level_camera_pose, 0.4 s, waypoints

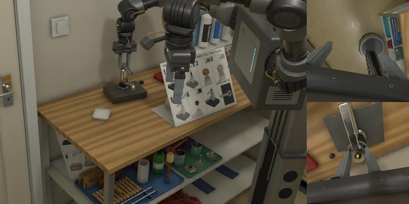R -79 904 1941, 0 100 0, -89 0 -46, 31. L 91 519 989, 0 100 0, -12 0 99, 110. Base. Camera 1890, 4 50 87, 100 -8 0
R480726735500600500411500454031 L523630497500600500488500599110 B500500500

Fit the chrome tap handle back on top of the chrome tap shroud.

R480727735500600500411500454049
